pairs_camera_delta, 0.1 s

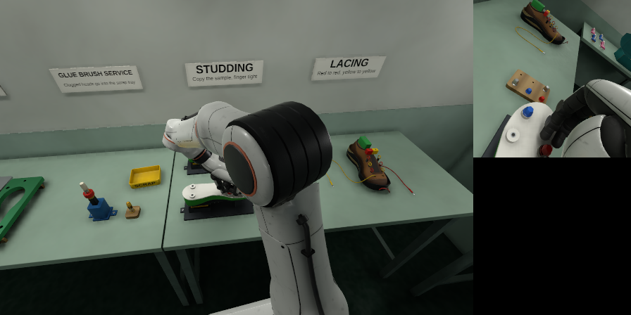R -26 115 799, -1 75 66, 100 -1 2, 22, tips 21 45 176, 34 88 178, 9 88 178, -14 57 94, -31 56 84. Base. Camera 761, 0 -75 -67

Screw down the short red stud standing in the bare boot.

position x=+0 y=+1 z=-1 rotation rx=+0.5 ry=-19.8 rz=-18.4 grip=-1 thumb thumb_x=+0 thumb_y=+0 thumb_z=+0 index index_x=+0 index_y=+0 index_z=+0 middle middle_x=+0 middle_y=+0 middle_z=+0 ring ring_x=+0 ring_y=+0 ring_z=+0 little little_x=+1 little_y=+0 little_z=+0 | base forward=+0 left=+0 turn_left=+0.0
